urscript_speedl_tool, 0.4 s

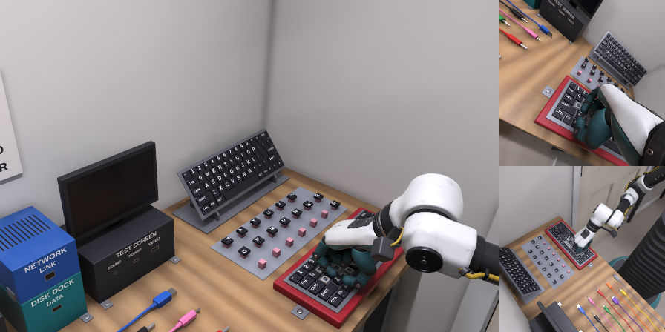R 178 537 573, 0 100 0, -76 0 64, 4, tips 18 32 107, 18 59 108, 6 44 67, -10 41 59, -22 40 54. Base. Camera 1360, 3 49 87, 100 -5 0

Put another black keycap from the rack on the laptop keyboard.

speedl(in_tool([0.001, 0.001, 0.001, 0.00, 0.00, 0.00]), a=5)
rq_move(238)
set_thumb([0.001, -0.010, 0.004])
set_index([0.000, 0.014, 0.004])
set_middle([0.000, 0.000, 0.000])
set_ring([0.000, 0.000, 0.000])
set_little([0.000, 0.000, 0.000])
set_base([0.000, 0.000, 0.000])
